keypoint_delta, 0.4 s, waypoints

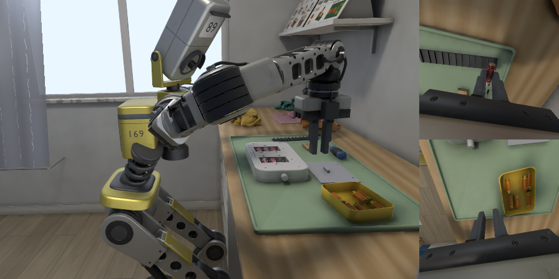R 247 220 693, 0 100 0, 99 0 15, 17. L 442 309 1319, 0 100 0, 100 0 0, 13. Base. Camera 383, -1 27 96, 100 2 0

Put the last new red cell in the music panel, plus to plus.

R500500500 L454476424484501488518501511 B500500500
